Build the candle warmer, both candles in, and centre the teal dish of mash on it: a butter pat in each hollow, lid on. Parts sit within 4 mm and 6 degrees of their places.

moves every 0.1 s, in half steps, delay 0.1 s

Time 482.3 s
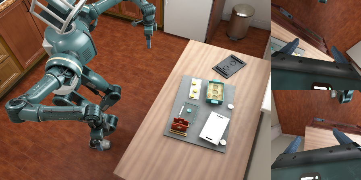C552 R440749375500600500509500600110e366690380 L501744531500600500508500600110e469699598

hold
B501501498
B503503491
B506505482
B509507472
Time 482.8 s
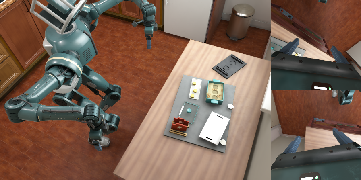C552 R439749375500600500511500599110e365690381 L502743530500600500510500600110e470699597

B513510464
B516512456
B518514449
B520516441
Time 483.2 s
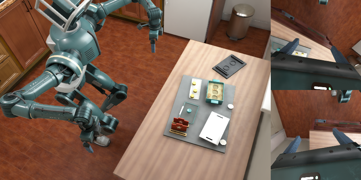C552 R428749373500600500524500597110e355690389 L511744518500600500523500597110e490699589

B523518435
B525519430
B526519426
B527520422
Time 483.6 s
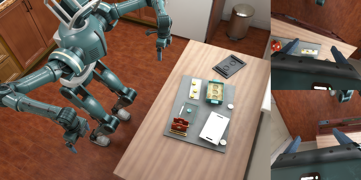C552 R413749373500600500541500591110e346690400 L521744501500600500540500592110e509699577

B529521419
B530522417
B529521417
B529521419
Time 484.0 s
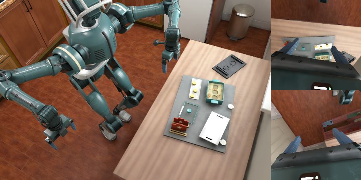C552 R390748378500600500564500576110e332690425 L529744471500600501564500577110e541699544

B528521420
B527520423
B526519426
B525518431
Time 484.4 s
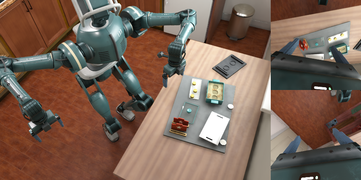C552 R372748387500600500580500559110e327690446 L529744446500600501580500560110e558699514

B523517436
B520516443
B517514450
B514511458
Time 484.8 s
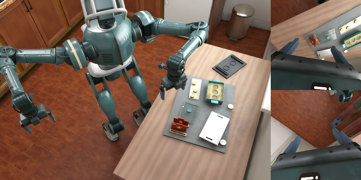C552 R361749397500600500590500544110e327690463 L526744427500600501589500545110e566699489

B512509466
B509507474
B506505483
B502502492
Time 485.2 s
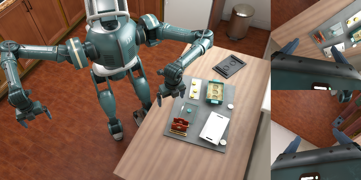C552 R356749402500600500593500537110e328690470 L523744418500600501593500538110e568699476

hold
hold
hold
hold
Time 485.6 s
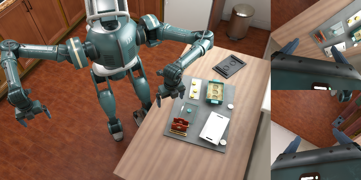C552 R356749402500600500593500536110e327690471 L522744418500600501593500538110e568699476

L519508505500496500460
L544518512500490500460
L570532519500482500460
L590540524500474500460
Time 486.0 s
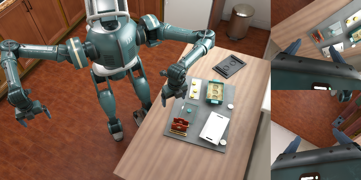C552 R356749402500600500593500537110e327690471 L529746419500600500591500542092e570700479

L602544528500468500460
L607546530500464500467e535520570
L609548529500462500500
L609546529500460500500
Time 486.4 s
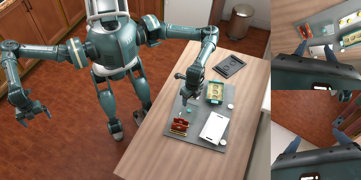C552 R356749402500600500593500537110e327691471 L551756425500600501578500563056e578706492

L609546529500458500500
L607548530500456500500
L607548530499458498500
L607546530499458498500e508512536
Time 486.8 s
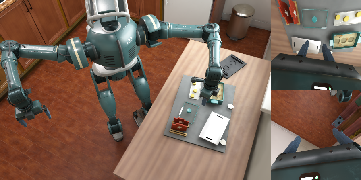C552 R356749402500600500593500536110e327691471 L574766432499600500554500584045e583711505

L609546529500458500500e505508528
L607548530500460500500
L607550530499464498500
L602550528499468498500
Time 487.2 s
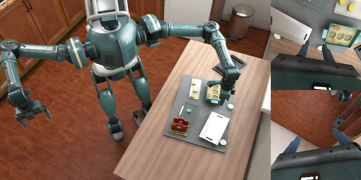C552 R356749402500600500593500536110e327690471 L597777438500600501526500596045e584714511

L587550523499474498500
L565548517500482500500
L535538507500490500500
L512526502
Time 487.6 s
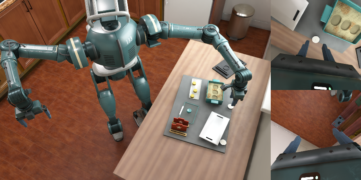C552 R356749402500600500593500536110e327690471 L614787443499600501509499600045e584718510

hold
L500502500
hold
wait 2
L495522498
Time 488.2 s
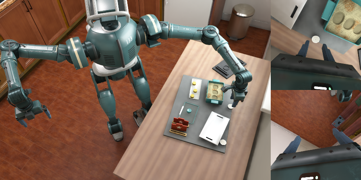C552 R356749402500600500593500536110e327690471 L615789443500600500508500600045e584719509

L492546497497500499500
L495552498e499510492
L500540500
L500520500
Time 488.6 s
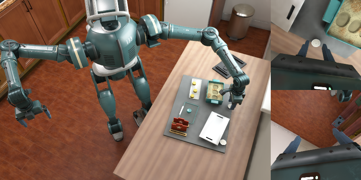C552 R356748402500600500593500536110e327690471 L614798443500600499508500600045e583722508

L498508501
hold
hold
L500500500500500500482
hold
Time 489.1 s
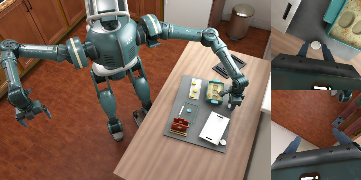C552 R356749402500600500593500536110e327690471 L614800443500600499508501600045e583722508

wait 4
L500500500500500500496
hold
hold
L503484507
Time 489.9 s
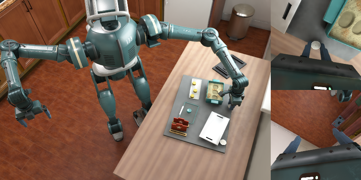C552 R356749402500600500593500536110e327690471 L614800443500600499508501600030e583722508

L506470521500498500500
L515470548500492500500
L522478575501486502500
L528482596501478502500
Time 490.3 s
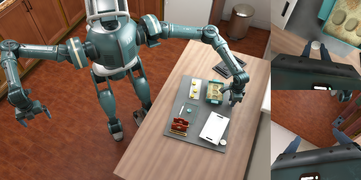C552 R356749402500600500593500536110e327690471 L616795450501600499505501600030e584719518

L531486608501472502500
L533490614500470500500
L533492614500468500500
L533492614501466502500
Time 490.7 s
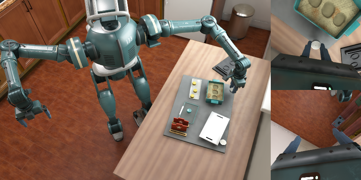C552 R356749402500600500593500536110e327690471 L622792470500600499487501599030e584718533

L533492614503466501500
L533492614503466501500
L533490614500466500500
L533490614500468500500
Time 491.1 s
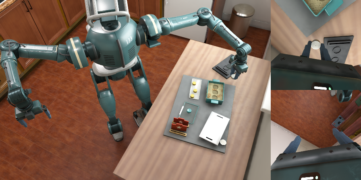C552 R356749402500600500593500536110e327690471 L629790495500600500462500593030e580715548

Re500500500 L531492613500470500500e476498548
L531498608500474500500
L530504600500478500500
L522514575503484501500
